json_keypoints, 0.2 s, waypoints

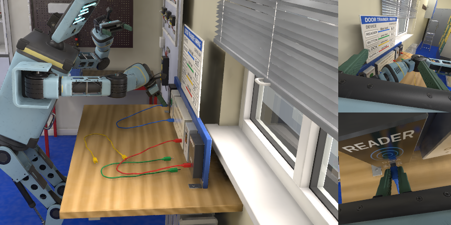R 634 93 71, 57 0 -82, 2 -100 1, 15. L 402 139 444, 48 -87 -7, -87 -47 -15, 110. Base. Camera 422 -1914 764, 11 93 -35, 99 -11 4
{"right": {"points": [565.9, 92.9, 170.0, 634.1, 110.1, 71.2, 634.7, 75.3, 71.7]}, "left": {"points": [344.3, 243.6, 452.6, 345.3, 108.3, 434.6, 458.6, 169.1, 453.9]}, "base": [0.0, 0.0, 0.000]}

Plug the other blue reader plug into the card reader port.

{"right": {"points": [576.3, 93.3, 169.6, 645.2, 103.3, 71.3, 645.5, 83.3, 71.6]}, "left": {"points": [344.8, 243.9, 452.4, 345.9, 108.6, 434.4, 459.2, 169.4, 453.7]}, "base": [-0.2, -0.1, 0.000]}
